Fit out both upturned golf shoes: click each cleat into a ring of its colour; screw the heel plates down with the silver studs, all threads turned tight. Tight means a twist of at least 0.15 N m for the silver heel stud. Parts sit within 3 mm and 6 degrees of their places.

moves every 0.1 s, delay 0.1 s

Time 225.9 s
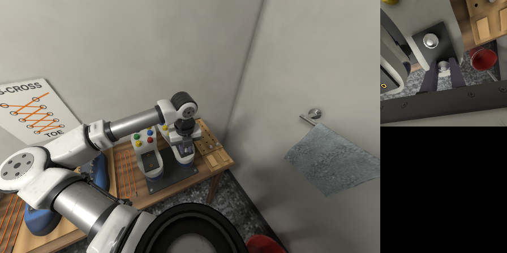C546 R499625327501600500598499519022e421576282

R500500500500546500500
R500500500501545500500
R500500500501542500510
R500500500500527500508
R500500500500511500500
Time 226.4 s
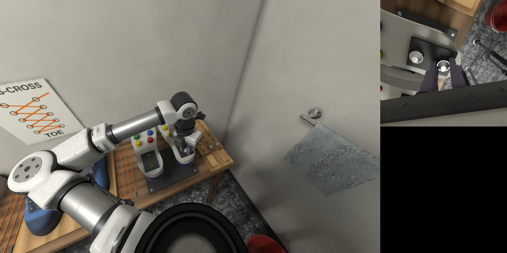C546 R499625327500600500586499448022e421581283

hold
hold
hold
hold
hold
R500491500500488500500
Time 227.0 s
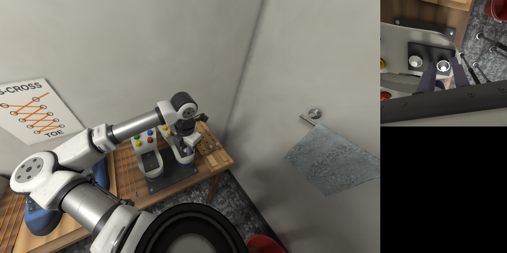C546 R499625327500600500576500435030e421582283

R499482502500476500500
R495481509499470500500
R491487517499470500500
R489495524500470500500
R489502525500470500500
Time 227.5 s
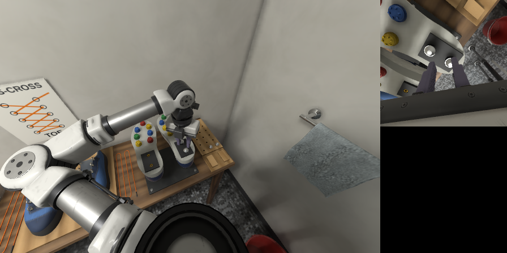C546 R496618332500600499597499474030e422575283

R492511517500470500500
R496518508500471500500
R499516502500471500500
R500511500500472500482
R500505500501482500500
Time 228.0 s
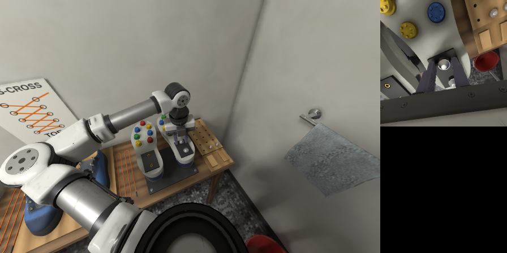C546 R494624338501600499596500528030e422575284

R500502500
hold
hold
hold
R499500499499504501500
R499500499499520501500
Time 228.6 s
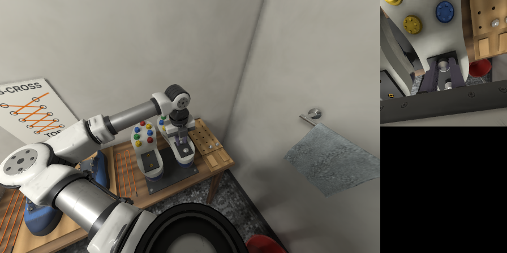C546 R494625338501600500592499538021e422574283

R499500499500537500500
R499500500500546500500
R499500500500549500500
R499500500500549500500
R499500500501546500510
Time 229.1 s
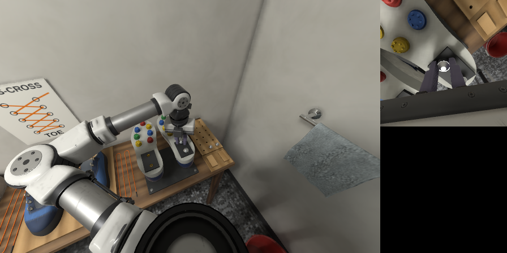C546 R494625338501600499599499487022e422577284

R499500500501530500508
hold
hold
R500500500500501500500
hold
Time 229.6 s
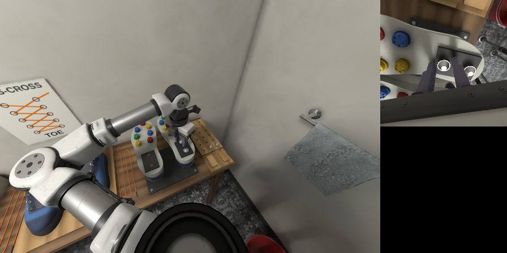C546 R493625338501600500580500439030e422580284

hold
R500500500
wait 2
R502492501
R506484503500497500500
R517481509500479500500
